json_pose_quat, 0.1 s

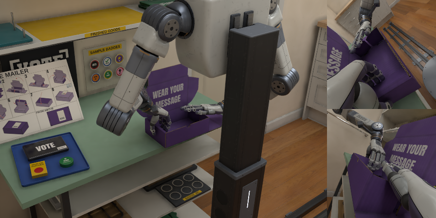R 286 -141 836, 8 67 -74, 43 64 63, 30, tips 56 104 74, 27 144 97, 4 153 102, -18 145 97, -40 123 86. L 307 58 865, 0 1 -100, 1 100 1, 47, tips 15 -16 124, 21 -77 125, 5 -78 126, -12 -77 121, -28 -79 109. Base. Camera -900 934 1766, 71 -53 -47, -59 -80 0
{"right": {"position": [0.286, -0.141, 0.836], "rotation": [0.046, -0.220, -0.905, -0.361], "gripper": 0.030, "thumb": [0.056, 0.104, 0.074], "index": [0.027, 0.144, 0.097], "middle": [0.004, 0.153, 0.102], "ring": [-0.018, 0.145, 0.097], "little": [-0.040, 0.123, 0.086]}, "left": {"position": [0.307, 0.058, 0.865], "rotation": [0.001, 0.006, 1.000, 0.003], "gripper": 0.047, "thumb": [0.015, -0.016, 0.124], "index": [0.021, -0.077, 0.125], "middle": [0.005, -0.078, 0.126], "ring": [-0.012, -0.077, 0.121], "little": [-0.028, -0.079, 0.109]}, "base": [0.000, 0.000, 0.000]}

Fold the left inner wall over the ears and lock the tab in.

{"right": {"position": [0.283, -0.141, 0.830], "rotation": [0.063, -0.227, -0.902, -0.362], "thumb": [0.056, 0.103, 0.074], "index": [0.027, 0.144, 0.096], "middle": [0.004, 0.153, 0.101], "little": [-0.041, 0.121, 0.086]}, "left": {"position": [0.308, 0.058, 0.858], "rotation": [0.003, 0.006, 1.000, 0.021], "gripper": 0.045, "thumb": [0.015, -0.017, 0.124], "index": [0.021, -0.078, 0.125], "middle": [0.004, -0.077, 0.125], "little": [-0.027, -0.079, 0.110]}}
